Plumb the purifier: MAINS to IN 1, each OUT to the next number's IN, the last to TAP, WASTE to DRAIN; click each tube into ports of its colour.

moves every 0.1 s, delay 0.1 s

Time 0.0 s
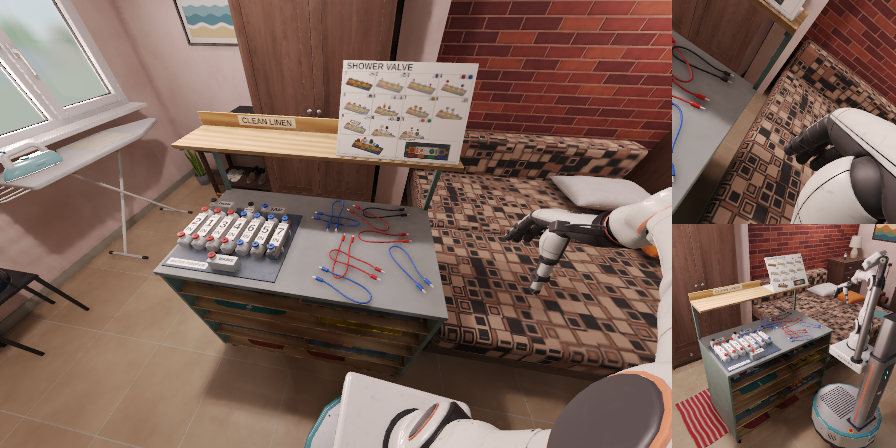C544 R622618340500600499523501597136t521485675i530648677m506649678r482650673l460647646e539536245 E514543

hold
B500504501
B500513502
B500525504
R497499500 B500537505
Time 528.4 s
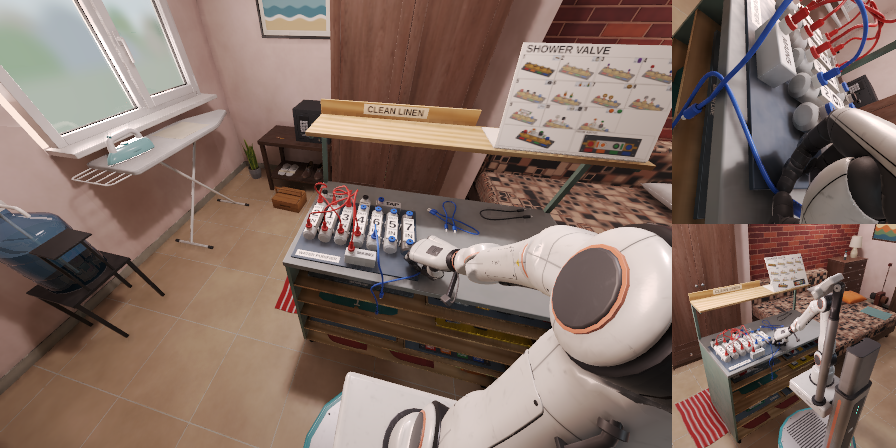C544 R580672368524594524434497576000t525557655i528577658m510564589r485562579l469560572e556537266 E514543

R514501499500507500500i501488493
R514500500500507499500t500511494i500489494
R513500500500507499500i501488493
R513501500500507500500t501510495i502490495
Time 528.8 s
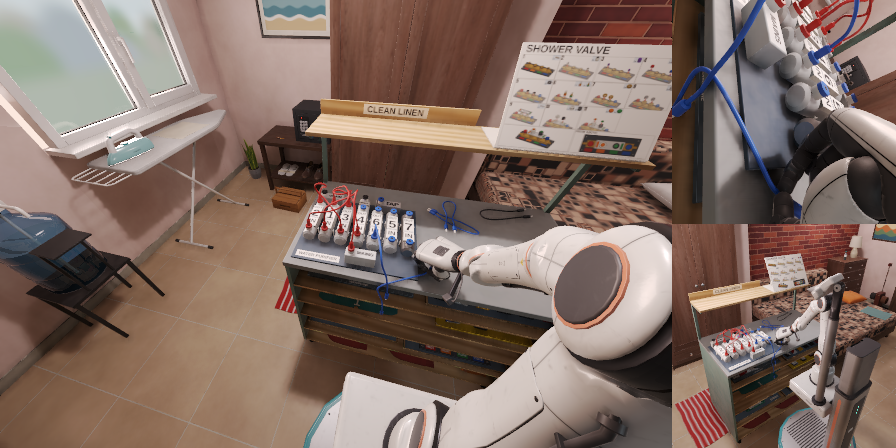C544 R585672368526594522442498581000t524557655i526577658m510564589r485562579l469560572e556537267 E514543

R513501500500507500500t501506496i502493496
R513502500500507499500t501506497i501494497
R514502501501507499500t500506497
R514502501501506500500
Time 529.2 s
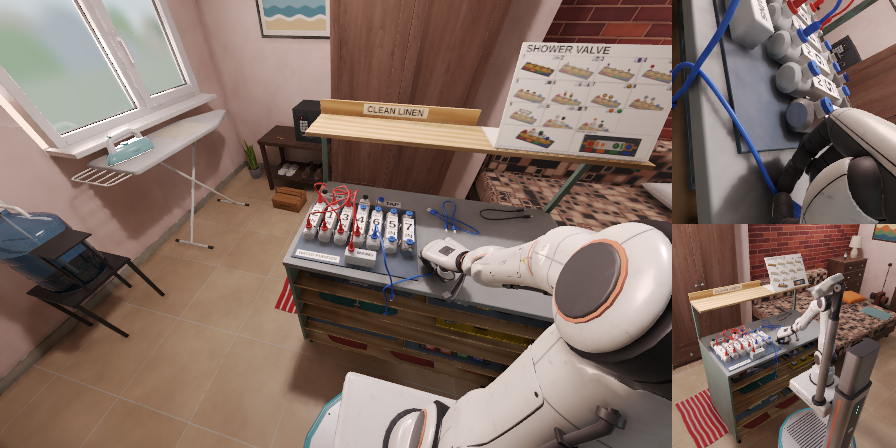C544 R591673368528594519450498587000t525557656i527577658m510564589r485562579l469560572e557538267 E514543

R515502501500505500500
R516502501500505499500t500507496i501493496
R517501501500504499500t500508496i501492496
R517500501500503499500t501509495i502491495
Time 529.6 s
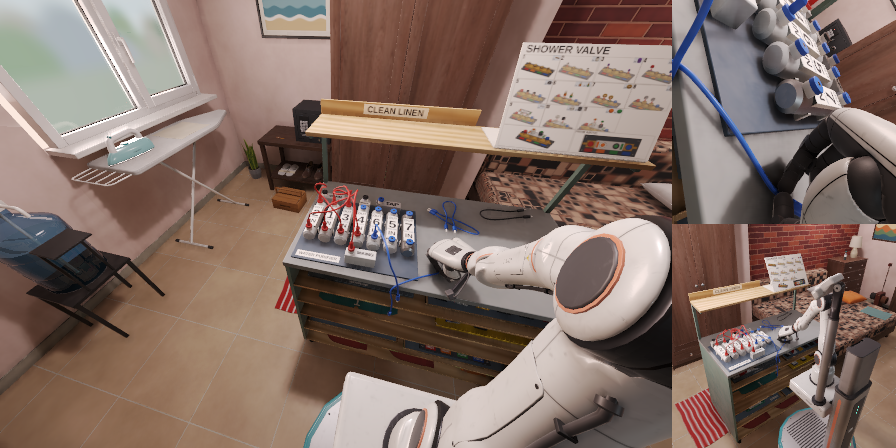C544 R598674368529594517458497591000t525557655i526577657m510564589r485562579l469560572e559538269 E514543

R517500501500503499500t501510495i502490495
R517500501500504499500t501511494i502489494
R517500501500504500500t501512494i502488494
R516500501500503500500
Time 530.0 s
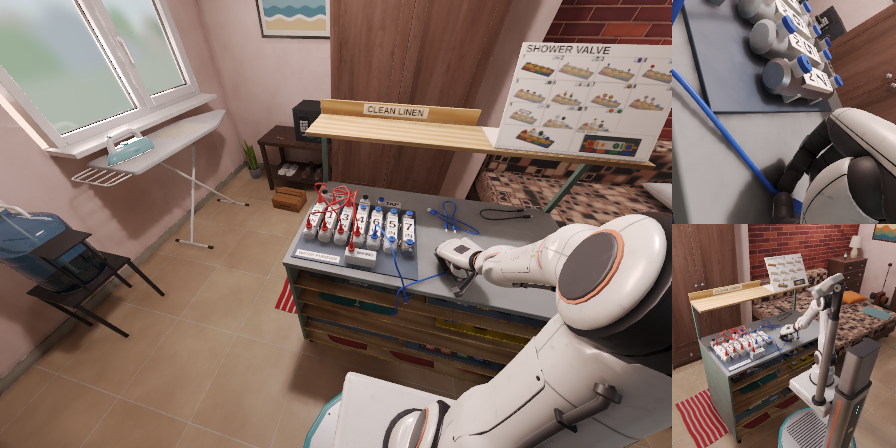C544 R605674369531594515462497593000t524557655i526577657m510564589r485562579l469560572e561539270 E514543

R514500501500502499500
R512501501500502499500
hold
hold
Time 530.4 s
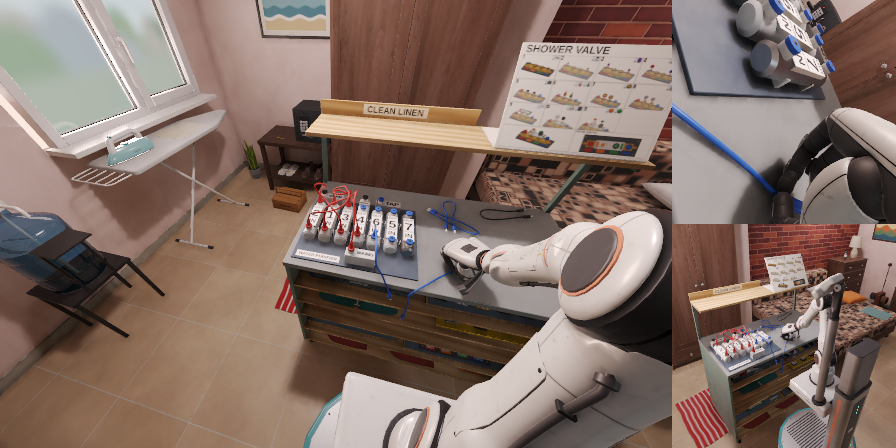C544 R610674370531594514466497594000t525557655i527577657m510564589r485562579l469560572e563539272 E514543

hold
R501500500
R504500502500498500500
R508500504500496500500
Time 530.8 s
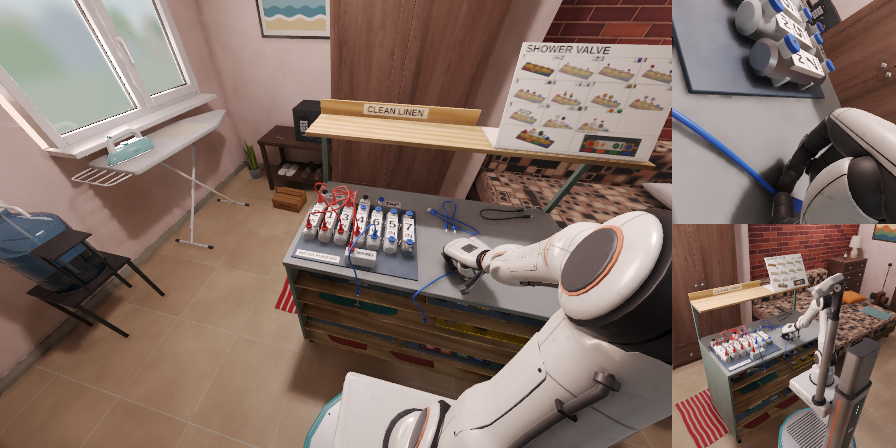C544 R611673370531594514465497594000t525557655i527577657m510564589r485562579l469560572e563540273 E514543

R511500507500494500500
R512501508500493500500
R513500508500493500500
R513500509500494500500
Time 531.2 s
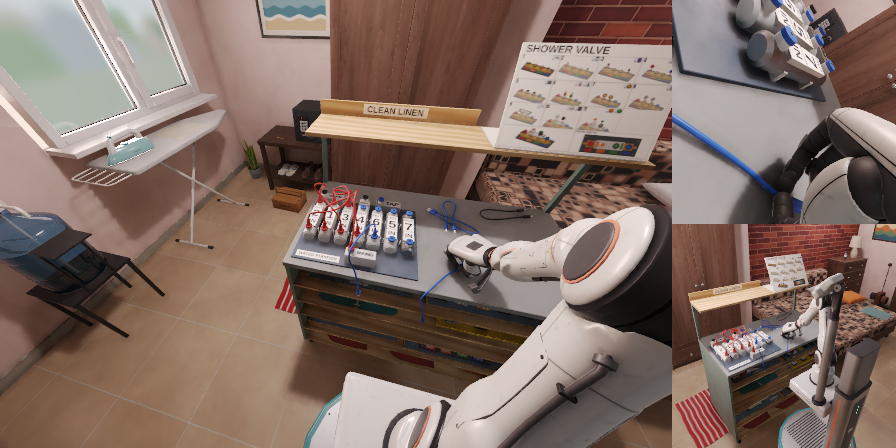C544 R616673373530594517456498590000t525557655i527577658m510564589r485562579l469560572e568542276 E514543

R514500511500494500500
R513500512500494500500
R513500512500494499500
R512500512501495499500
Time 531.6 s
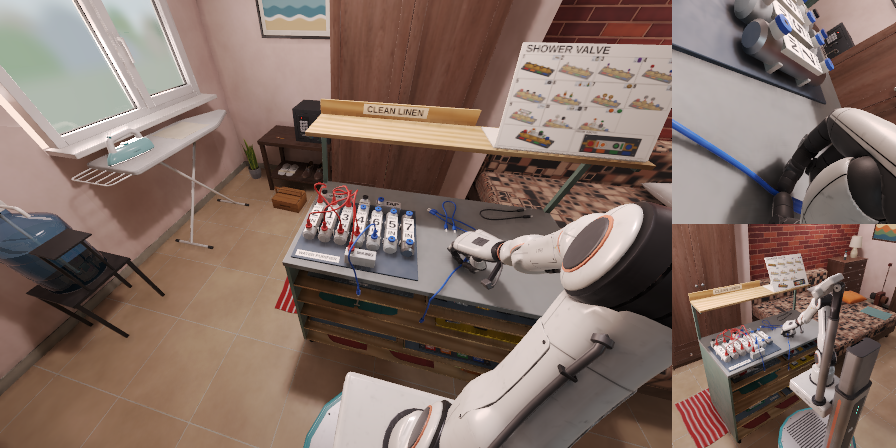C544 R621674378528594519448498585000t525557655i527577658m510564589r485562579l469560572e573545281 E514543

R513500513501495500500
R513500513500495500500
R513500513500495500500
R512500513501495500500
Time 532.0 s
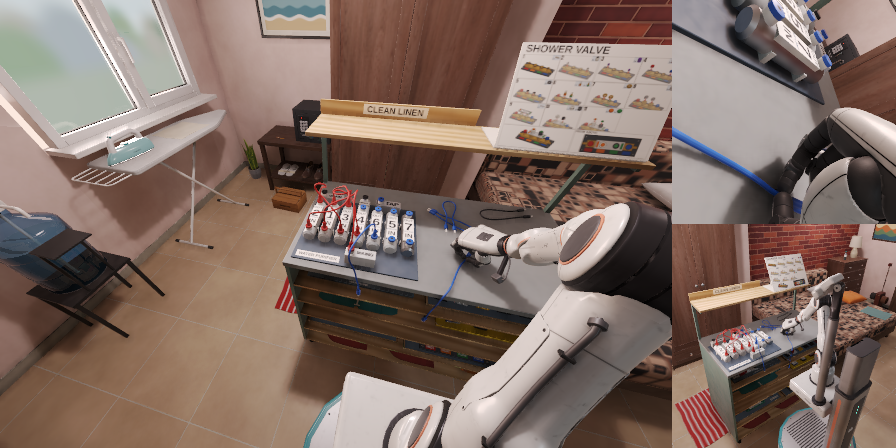C544 R626674384527594521442498582000t525557655i527577658m510564589r485562579l469560572e577548285 E514543

R512500512501496500500
R511500511500496499500
R509500510500496499500
R507500508
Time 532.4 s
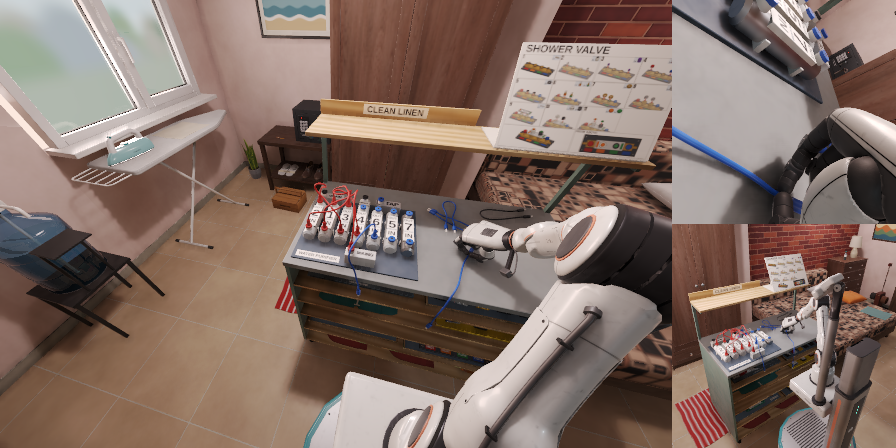C544 R631674389525594523436498577000t525557655i527577658m510564589r485562579l469560572e583553290 E514543

R504500504501499500500
hold
hold
hold
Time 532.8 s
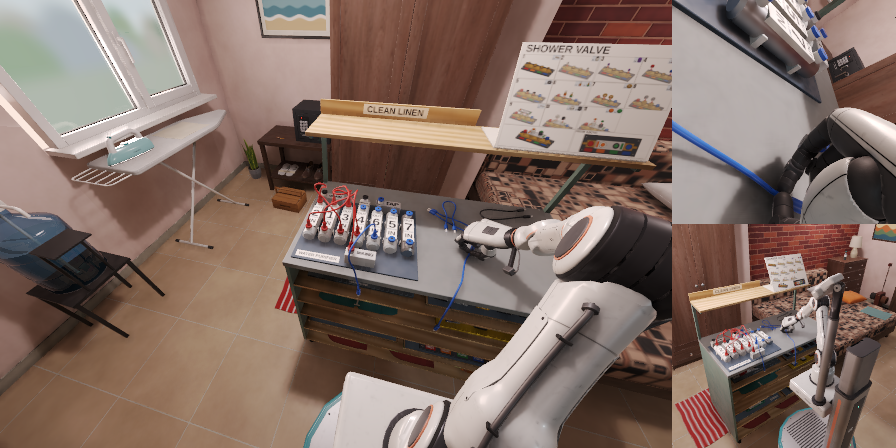C544 R632674390525594524436497577000t525557655i527577658m510564589r485562579l469560572e584554290 E514543

hold
hold
hold
hold
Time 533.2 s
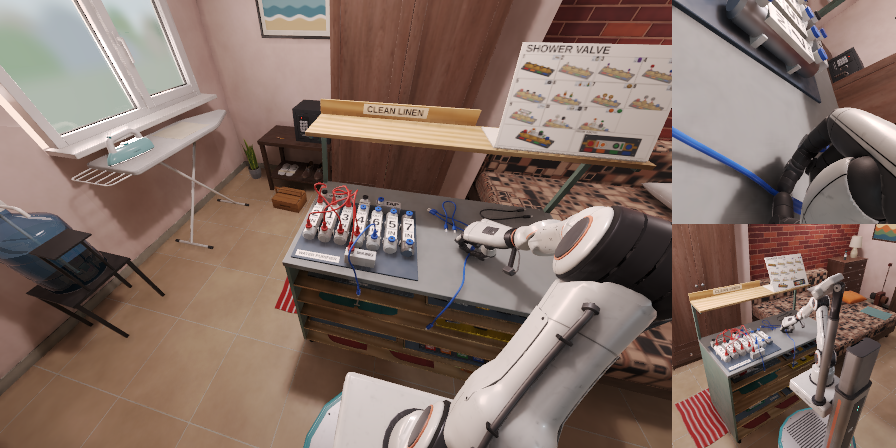C544 R632674390525594524436497577000t525557655i527577658m510564589r485562579l469560572e584554290 E514543

hold
hold
hold
hold
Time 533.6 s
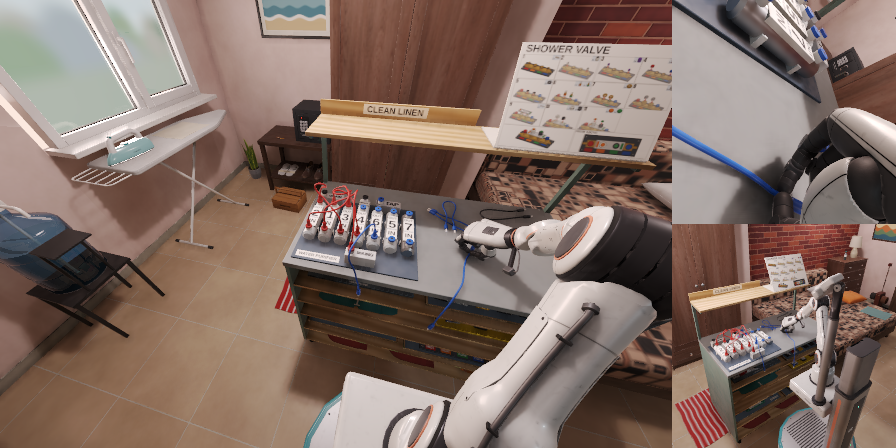C544 R632674390525594524436497577000t525557655i527577658m510564589r485562579l469560572e584554290 E514543

hold
hold
hold
hold
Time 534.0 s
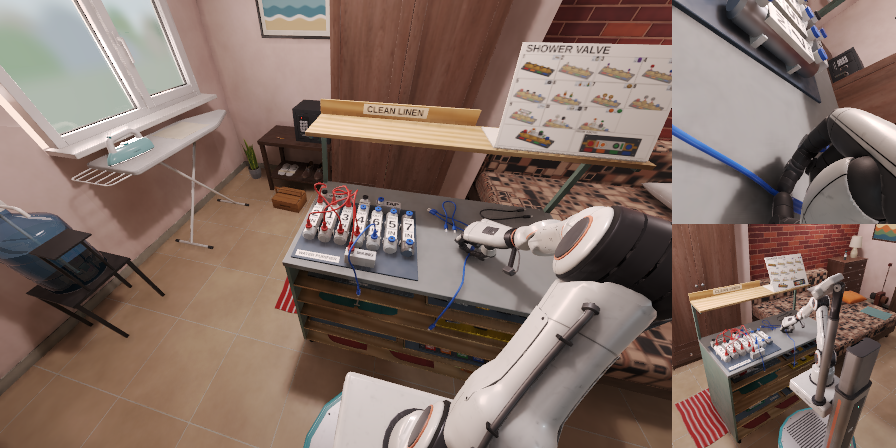C544 R632674390525594524436497577000t525557655i527577658m510564589r485562579l469560572e584554290 E514543

hold
hold
hold
R500499499t501511494i501490494m499500501r500499500
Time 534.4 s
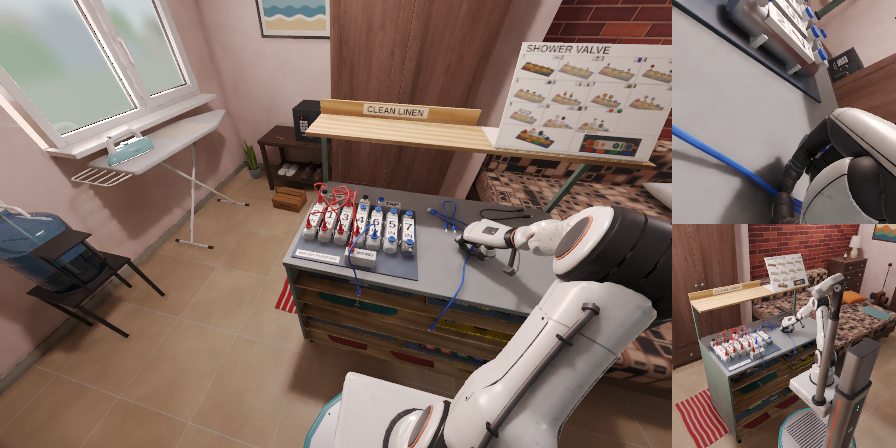C544 R632674390525594524436497577000t525557655i527577658m510564589r485562579l469560572e584554290 E514543

Rt500502497i500499497m499499506r500497504l502497503
Rt499490499i498510498m500497511r500497510l501497508
Rt500483501i498516499m500499509r500498508
Rt500483502i498515501r500499505l500499505
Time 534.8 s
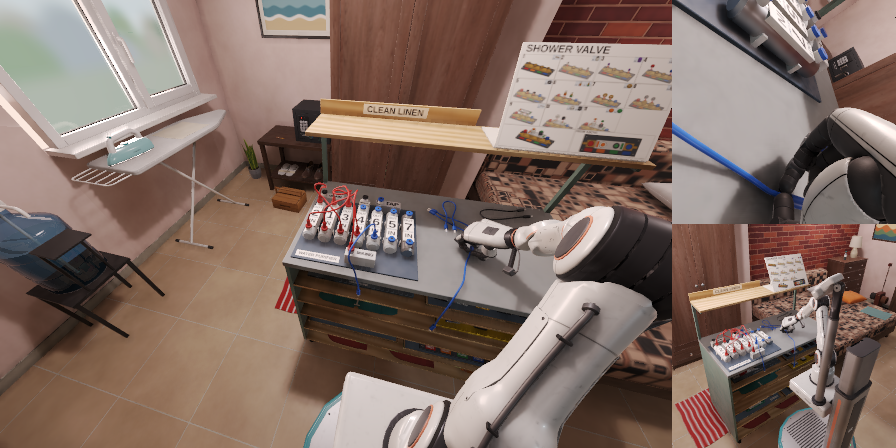C544 R632674390525594524436497577003t524549654i525586656m509561598r486558588l469557579e584554290 E514543

Rt500491500m500500503r500500503l500500502
Rt500497500i500502500m500500506r500500503l501500502
Rt500500499r500500503l501500502
Rr500500503l501500502
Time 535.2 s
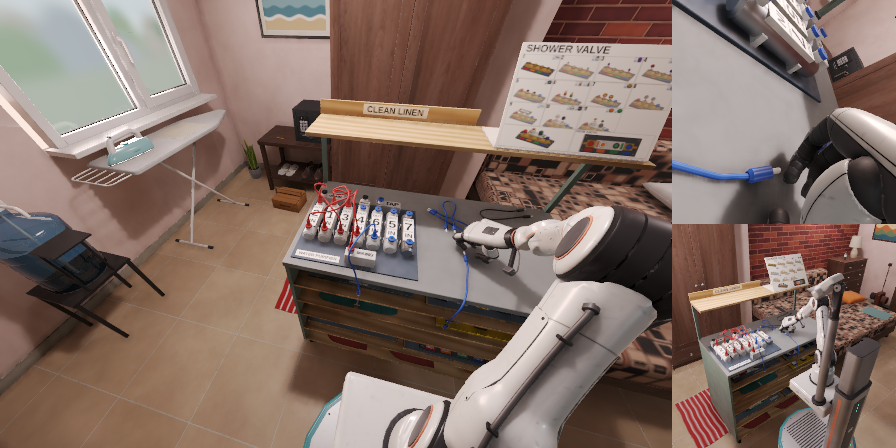C544 R632674390525594524436497577017t524539655i524593656m509561603r486558591l469556581e584554290 E514543

Rl500500502
R498495498r500499502l500500502
R496486496l501499502
R494473496
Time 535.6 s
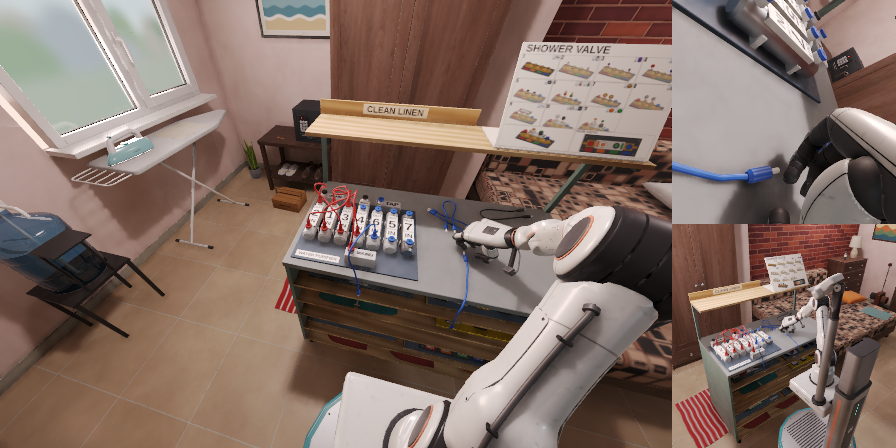C544 R632672390525594524436497577016t524540654i525593656m509562605r486557594l469556584e583553290 E514543

R494461499
R495451504
R497445508
R498441511
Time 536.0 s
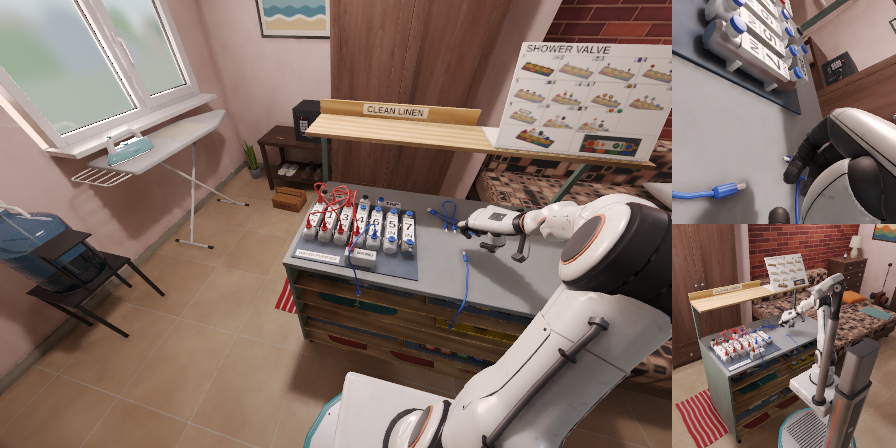C544 R630652391525594524436497577016t524540654i525593656m509562605r486557594l470555585e576547283 E514543

R498441511
R499441512
R499442512
R499443512500502501500
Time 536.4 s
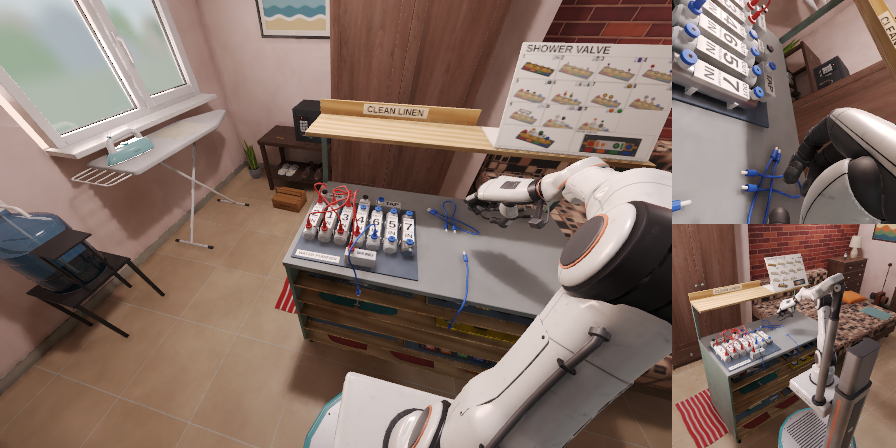C544 R630630396525594524436498577016t524540654i525593656m509562605r486557594l470555585e574545282 E514543

R498446510502507503500
R497451509505514505500
R496458507507521506500
R496463505508525507500
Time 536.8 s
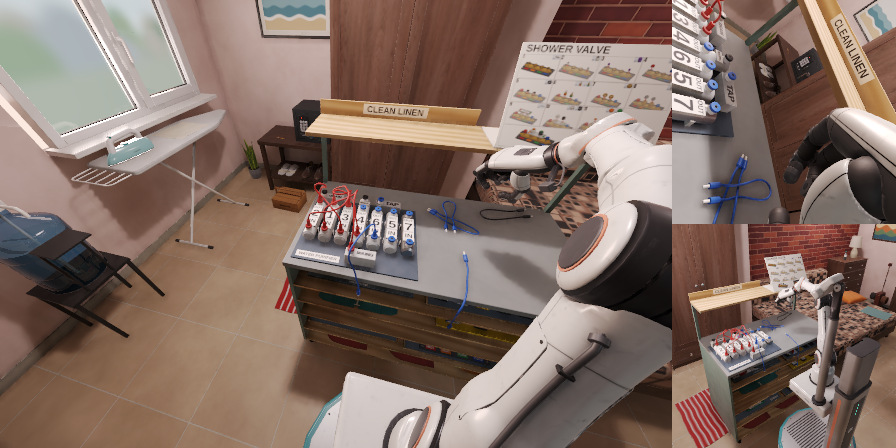C544 R629608401524594524448491585016t524540654i525593656m509562605r486557594l470555585e571544280 E514543

R494468504509527508500
R492474503509526507500
R488481500508525506500
R485488498507523506500
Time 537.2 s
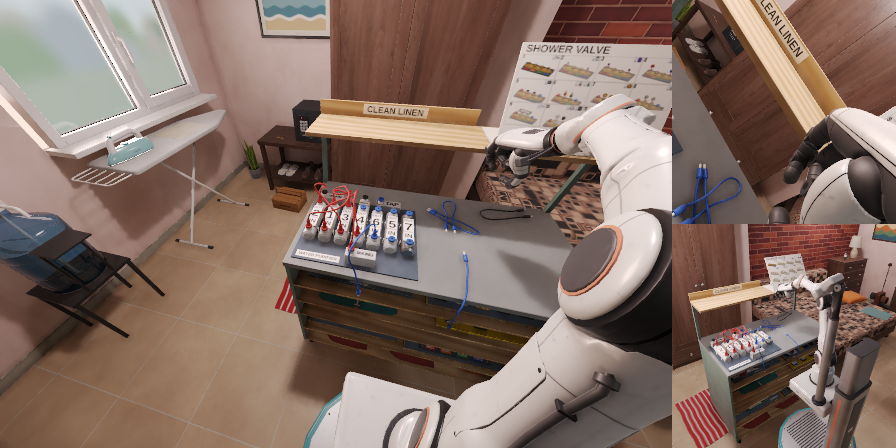C544 R626595403522594526486477596016t524540654i525593656m509562605r486557594l470555585e563539272 E514543

R486496496507520505500
R489505494506518504500
R490510493505517504500
R491510494505515504500
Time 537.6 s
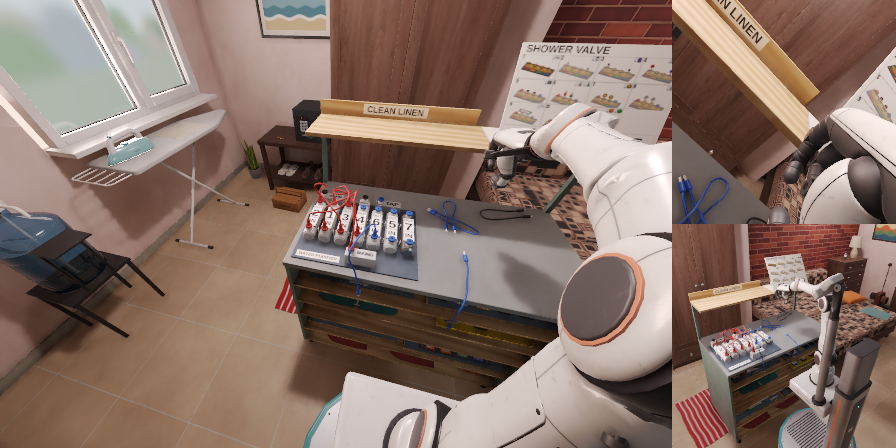C544 R621595402523593528518468593016t524540654i525593656m509562605r486557594l470555585e555537263 E514543

R494509495504513503500
R496509495503512503500
R495508496503511503500
R496508495503511503500
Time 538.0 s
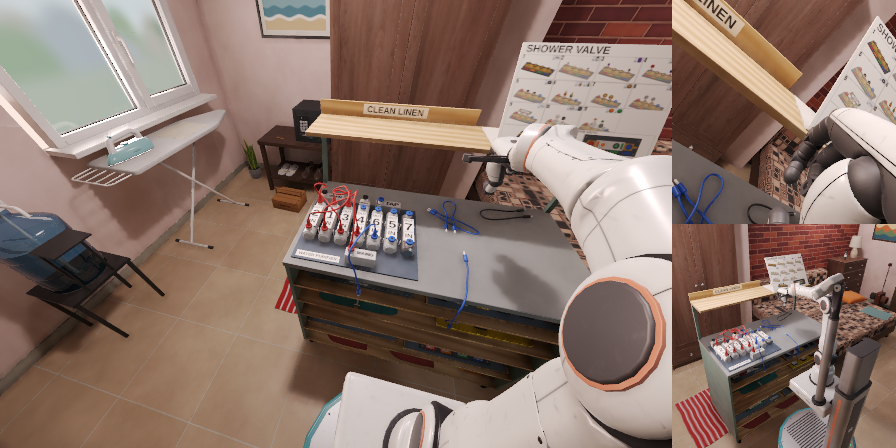C544 R619599400523593529537464586016t524540654i525593656m509562605r486557594l470555585e551536259 E514543

R496509495503512504500
R497509495503513504500
R497509495503513503500
R498509495504512503500
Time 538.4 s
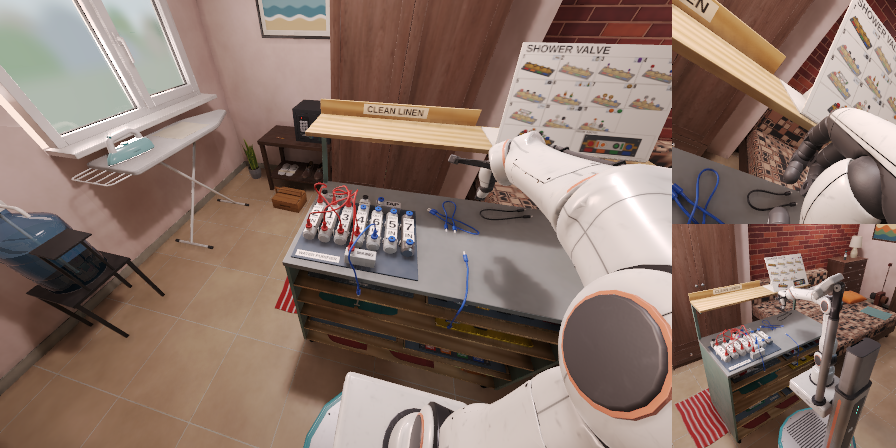C544 R617603398524593530555462574016t524540654i525593656m509562605r486557594l470555585e550536257 E514543

R497511495504514504500
R496513494505518505500
R496516493506521506500
R496518492507524507500
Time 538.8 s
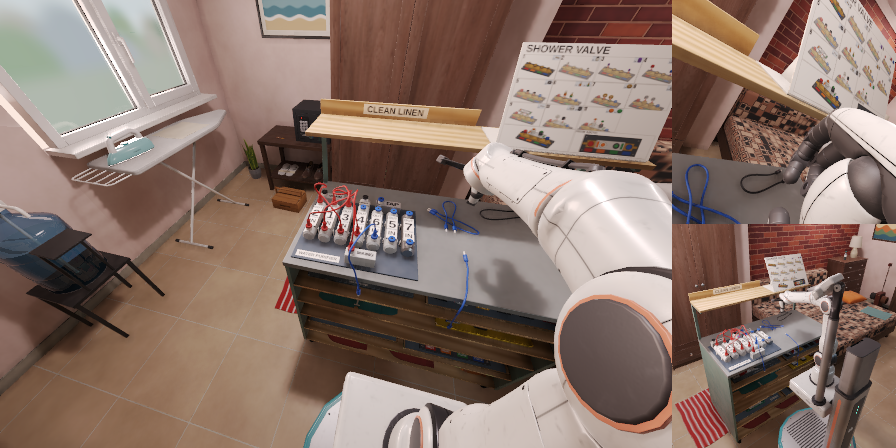C544 R616608396524592531572462558016t524540654i525593656m509562605r486557594l470555585e549536257 E514543

R495521491507526508500
R495522491508527508500
R495524491508528508500
R495524491507528508500
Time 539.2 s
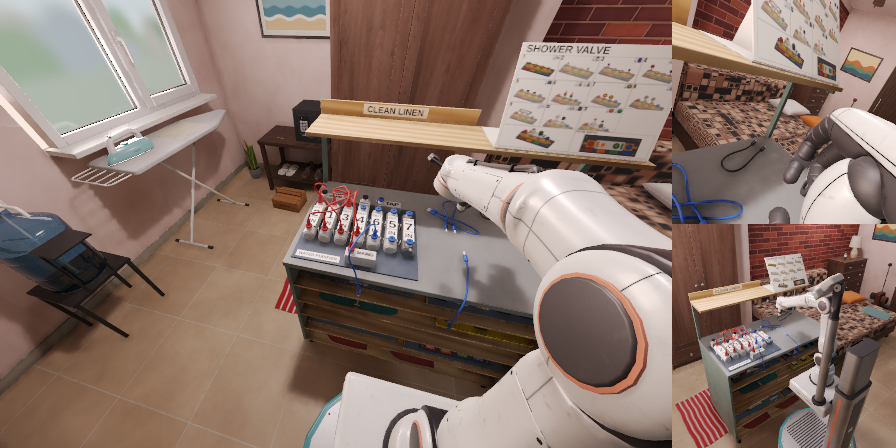C544 R613618392526591533593467516016t524540654i525593656m509562605r486557594l470555585e550537265 E514543

R495525491507528509500
R495526490507528509500
R495527490507528509500
R495529490507527509500
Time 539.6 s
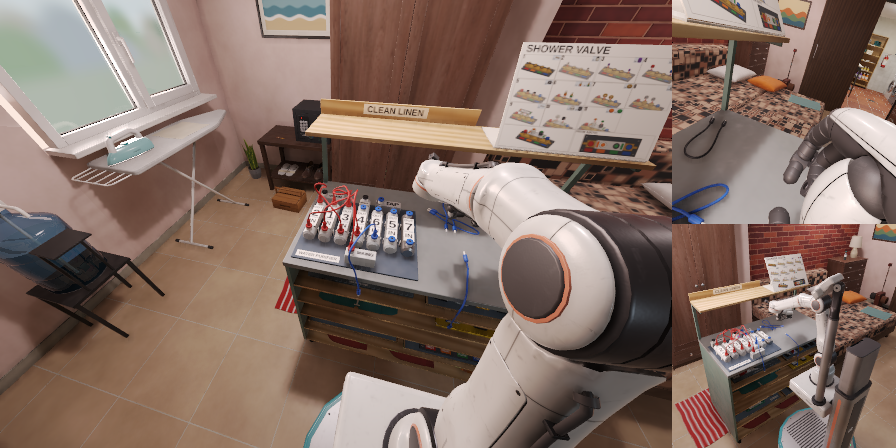C544 R612627389529590533595478479016t524540654i525593656m509562605r486557594l470555585e550538273 E514543

R495530490507526509500
R495533490506526509500
R497533492506524508500
R501531497504517506500
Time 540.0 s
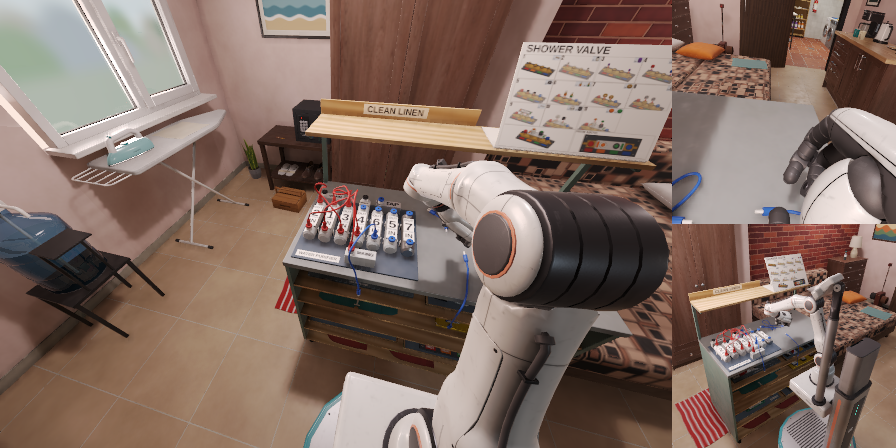C544 R610642385531590532579495439016t524540654i525593656m509562605r486557594l470555585e551544288 E514543

R505524503502509504500
R505513503501504502500
hold
hold
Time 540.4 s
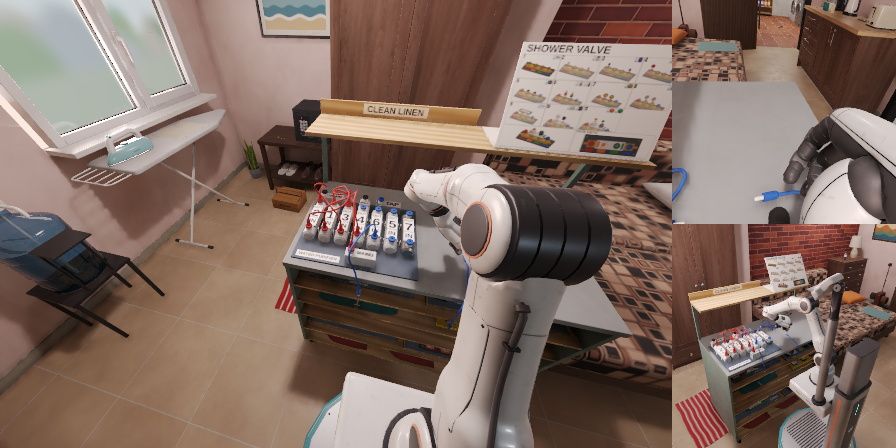C544 R611649386531590531573498431016t524540654i525593656m509562605r486557594l470555585e553547294 E514543

hold
R507506496498494501500t500502500i500498500
R514513493496488502500t500501500i500499500
R519517490494481503500t500504499i500496499m500500498r500501497l500501498
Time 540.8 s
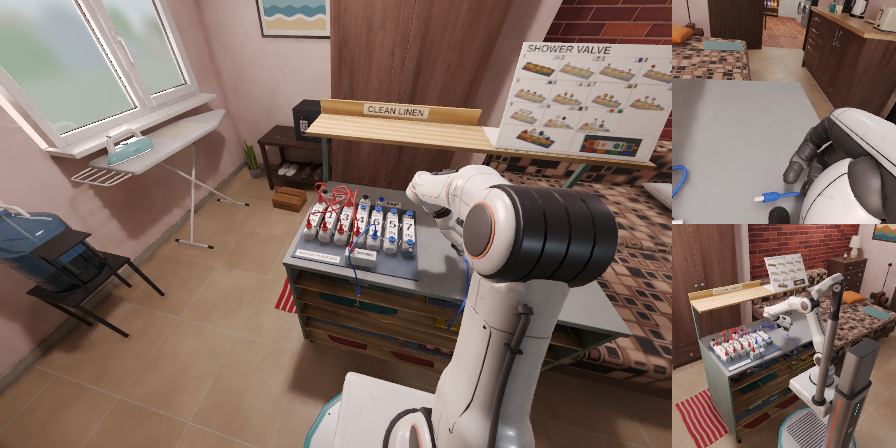C544 R613651385528591531577498436015t524541654i525593656m509562605r486557594l470555585e553546293 E514543

R520518489493477504500t500499500i499500500m500500501r500500499l500500499
R520519489492475504500t500503499i500496499m500500499r500500499l500500499
R518520491492476504500t500500501i500499501m500500502r500500501l500500501
R512520494494481503500t500502500i500498500m499500500
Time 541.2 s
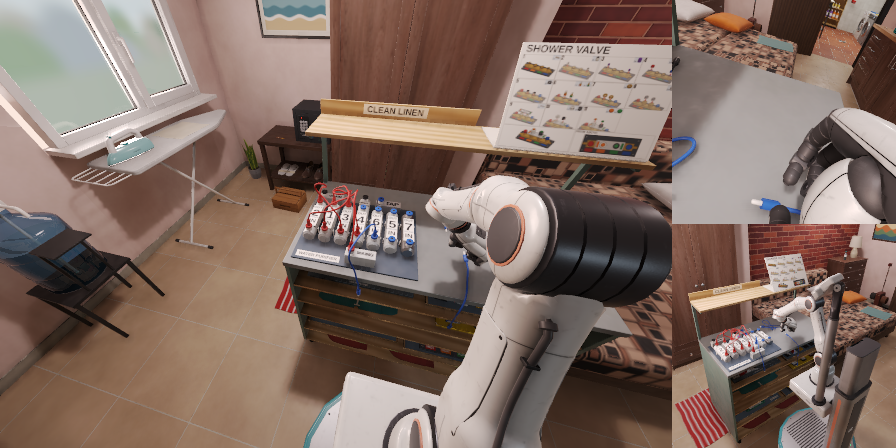C544 R621661381511596526595498469011t524543654i525590656m509562604r486557593l470555584e558544287 E514543

R506520496496487502500t500505499i501495498m500500497r500501497l501501498
R501517498498493501500t500501500i500498500m500501500r500500501l501500500
R500514499i500501501m500500502
R500507499
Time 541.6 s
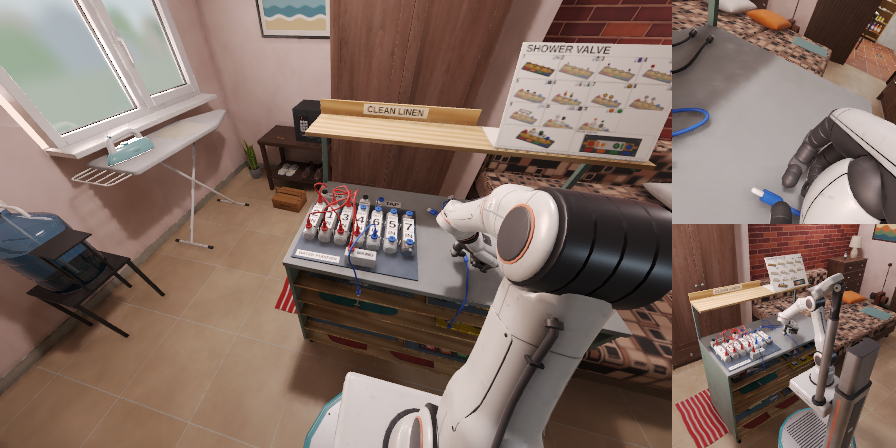C544 R622669380505597523598499481009t524545654i525588656m509562604r486557593l470556584e560545288 E514543

R500502499
hold
hold
R503502501
R505506502
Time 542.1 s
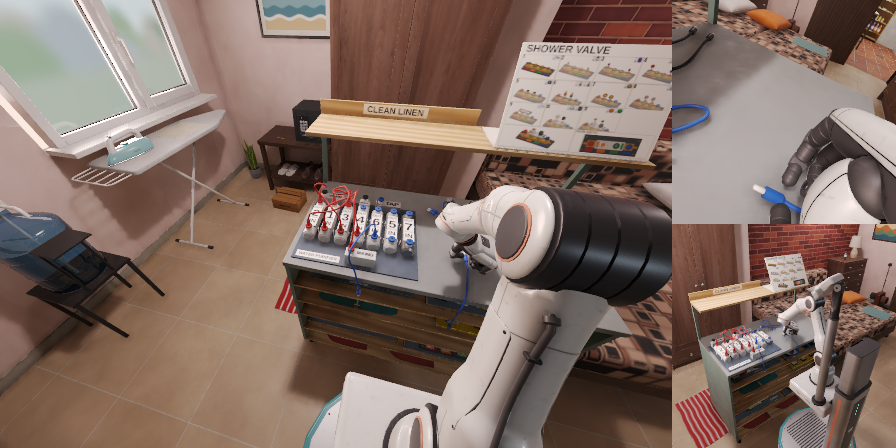C544 R622670380505597523598499481010t524544654i525590657m509561606r486557594l470556584e560545289 E514543

R505509501
R502507500
R500503500
R500501499
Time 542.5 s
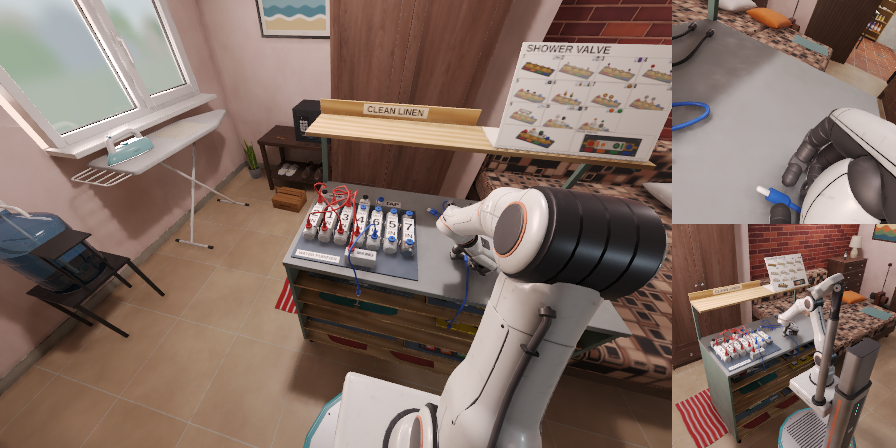C544 R624673381505597523598499481010t524544654i525590657m509561606r486557594l470556584e561546291 E514543

hold
R500499499
hold
R500501499
R500504499
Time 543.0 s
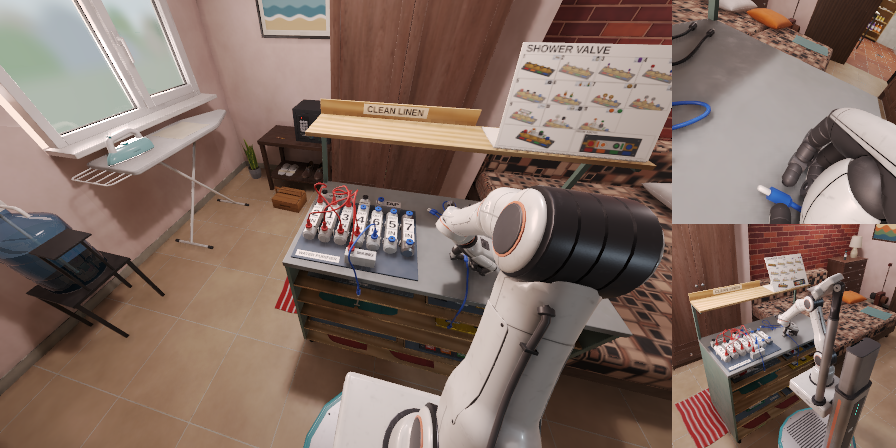C544 R624673381505597523598499481010t524544654i525590657m509561606r486557594l470556584e561547292 E514543

R500505499
R499504499
R500499499
Rt500499501
